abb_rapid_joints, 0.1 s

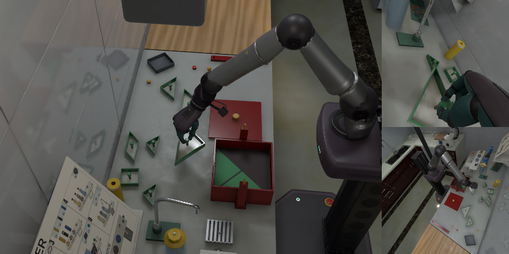R joints 1 44 -7 95 -110 -33 74, 606 30 142, 0 0 -100, 75 66 0, 2, tips 15 35 124, 15 60 126, 7 44 63, -10 41 56, -22 41 51. Torso joints 746. Base. Camera 482 1001 1363, 7 -64 -76, -99 -11 0
MoveAbsJ [1.3,43.9,-7.4,95.4,-110.0,-33.2,74.5], vmax, fine, tool0;
g_MoveTo 2.3;
Set_thumb [15.0,35.0,124.2];
Set_index [15.5,60.4,125.6];
Set_middle [6.7,44.2,63.5];
Set_ring [-10.1,41.1,56.5];
Set_little [-21.6,40.9,51.3];
Set_torso [745.5];
Set_base [0.0,0.0,0.0];

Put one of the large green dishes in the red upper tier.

MoveAbsJ [0.6,33.1,-5.3,108.3,-109.1,-30.7,73.1], vmax, fine, tool0;
g_MoveTo 0.0;
Set_thumb [15.9,44.2,122.3];
Set_index [16.4,53.0,122.7];
Set_middle [6.6,45.0,62.2];
Set_ring [-10.0,42.7,55.9];
Set_little [-21.4,41.7,50.7];
Set_base [0.0,-0.1,0.0];
